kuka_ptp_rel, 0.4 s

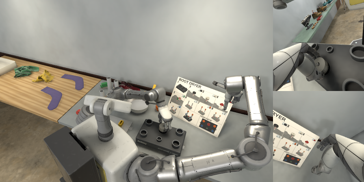R joints 94 68 -63 76 -100 80 -146, 721 -292 311, 0 0 -100, 100 -8 0, 69, tips 12 8 134, 26 93 135, 7 94 135, -11 43 71. L joints 63 37 -45 123 94 -79 -17, 479 -22 101, 0 -1 -100, 31 95 0, 46, tips 14 -20 134, 26 -82 135, 7 -83 135, -11 -47 60. Torso joints 554. Base. Camera -201 -452 993, 57 56 -60, 70 -71 -1

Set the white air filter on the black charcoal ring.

R: GRIP(69.6)
L: PTP_REL {A1 0.06, A2 -0.02, A3 0.01, A4 0.06, A5 0.02, A6 -0.01, A7 0.12}
L: GRIP(56.3)
L: SET_thumb({thumb_x -0.4, thumb_y 26.5, thumb_z 4.2})
L: SET_index({index_x 1.0, index_y -15.5, index_z 1.4})
L: SET_middle({middle_x 0.5, middle_y -17.6, middle_z 2.5})
